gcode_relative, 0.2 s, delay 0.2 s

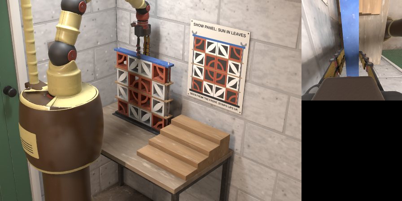R 668 165 459, 0 -1 -100, -100 -7 0, 49. Base. Camera -917 -1638 1255, 61 67 -41, 74 -67 1

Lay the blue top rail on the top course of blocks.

G91 G1 X0.0 Y0.0 Z0.0 A0.0 B0.0 C0.0 S66.3
